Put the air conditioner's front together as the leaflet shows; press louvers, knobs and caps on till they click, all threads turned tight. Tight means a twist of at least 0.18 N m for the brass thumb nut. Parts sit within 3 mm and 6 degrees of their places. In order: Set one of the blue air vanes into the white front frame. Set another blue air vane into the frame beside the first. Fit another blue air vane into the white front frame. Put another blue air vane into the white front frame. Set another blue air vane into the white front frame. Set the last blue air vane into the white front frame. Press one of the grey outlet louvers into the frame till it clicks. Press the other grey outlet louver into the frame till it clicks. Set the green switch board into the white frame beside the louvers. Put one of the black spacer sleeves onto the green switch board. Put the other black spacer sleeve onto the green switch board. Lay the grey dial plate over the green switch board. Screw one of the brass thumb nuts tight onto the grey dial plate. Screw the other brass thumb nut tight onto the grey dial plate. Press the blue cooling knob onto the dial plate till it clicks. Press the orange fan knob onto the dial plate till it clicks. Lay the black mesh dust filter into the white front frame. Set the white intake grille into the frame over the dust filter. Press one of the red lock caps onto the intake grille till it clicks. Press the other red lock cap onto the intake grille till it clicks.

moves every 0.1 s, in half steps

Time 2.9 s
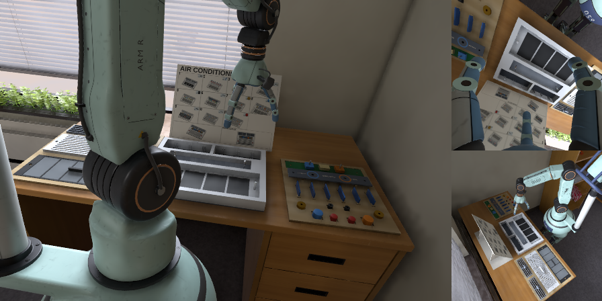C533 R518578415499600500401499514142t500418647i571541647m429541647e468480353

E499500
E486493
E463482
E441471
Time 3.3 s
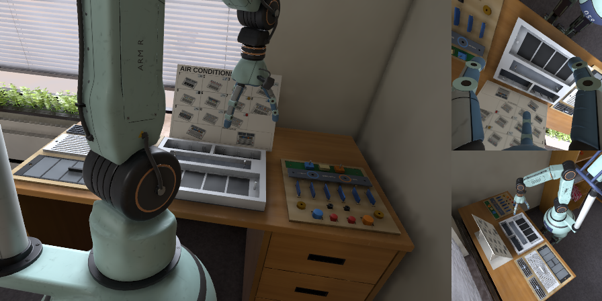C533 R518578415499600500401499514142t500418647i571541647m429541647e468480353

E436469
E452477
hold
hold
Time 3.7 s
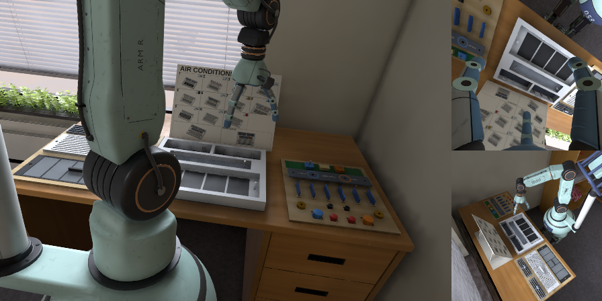C533 R518578415499600500401499514142t500418647i571541647m429541647e468480353

hold
hold
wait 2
R502500499t500504500i496498500m504498500
R504502500t500512500i490494500m510494500
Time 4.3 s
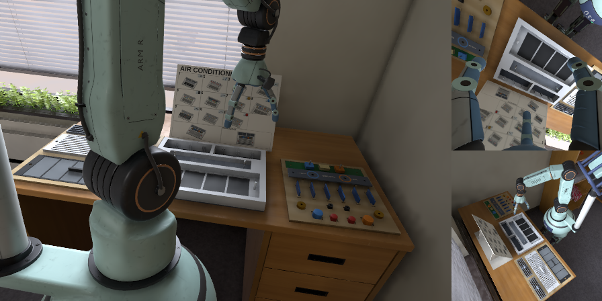C533 R518578415499600500401499514142t500421647i568539647m432539647e468480353

R506504499i490494500m510494500
R509504499t500510499i491495499m509495499
R512506500t500506500i491495500m509495500
R516508499t500505500i490495500m510495500
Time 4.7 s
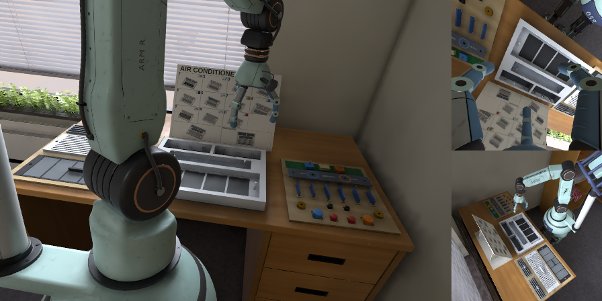C533 R520579415499600500401499514114t500434647i556532647m444532647e469480354

R520510497t500505500i490494500m510494500
R521512496t500507500i490494500m510494500
R526514496t500508500i490494500m510494500
R528516496500498500500t500508500i490494500m510494500
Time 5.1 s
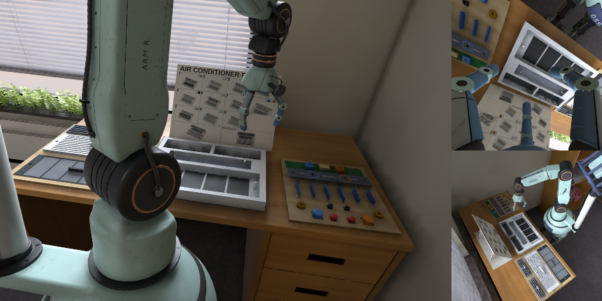C533 R526582414499600500401499513089t500442647i543525647m457525647e471481357

R533518496t500508500i490494500m510494500
R536518497t500508500i490494500m510494500
R537518496t500509500i489494500m511494500
R540520496t500511500i489494500m511494500
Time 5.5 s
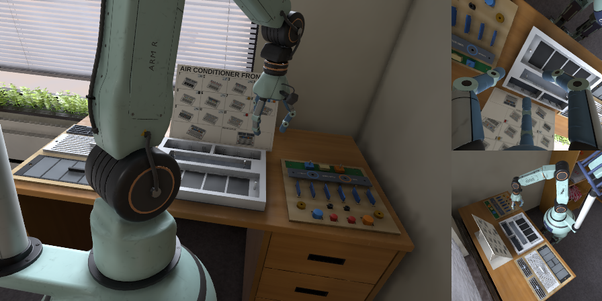C533 R533586413499600500401499513064t500453647i531518647m469518647e476482361

R542522495499498498500t500512500i489494500m511494500
R542522495t500512500i489494500m511494500
R541520493t500512500i490494500m510494500
R539520494t500513500i495497500m505497500
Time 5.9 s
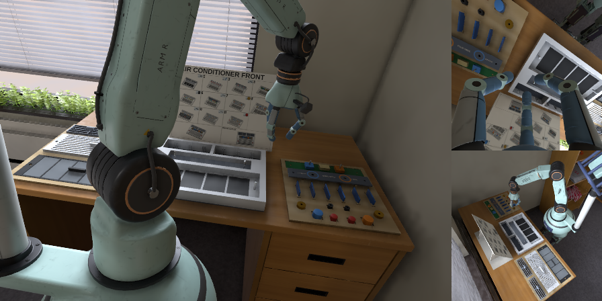C533 R543590412499600500401499512035t500468647i519511647m481511647e482484365

R540520496t500513500i496498500m504498500
R540522496502498499500t500504500i497498499m503498499
R539524494t500509496i485491493m515491493
R537524496t500505500i499499500m501499500
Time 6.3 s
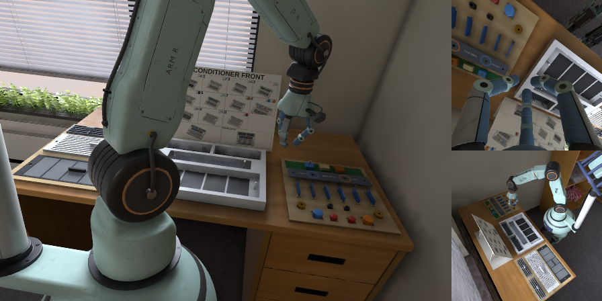C533 R551595411499600500401499511014t500479645i511506644m489506644e488487369

R537528496499500498500t500509497i491495495m509495495
R535530495t500515493i485491490m515491490
R533532496t500499501i506503502m494503502
R528534496500498500500i510506505m490506505
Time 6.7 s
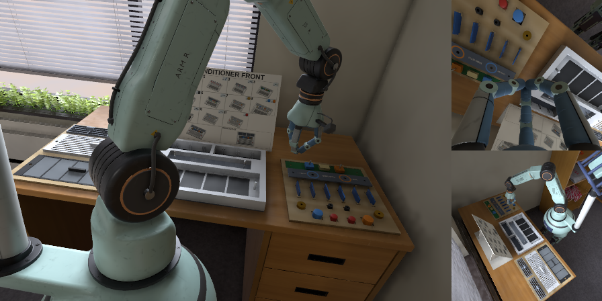C533 R559602410499600500401499511006t500486644i509504643m491504643e496491372

R527536497
R524536497
R520534497
R515534498
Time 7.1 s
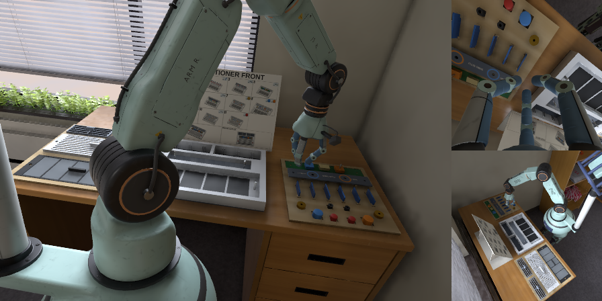C533 R564610409499600500400499510021t500481646i516509646m484509646e502495375

R511532498
R509530499
R507528500
R504526500
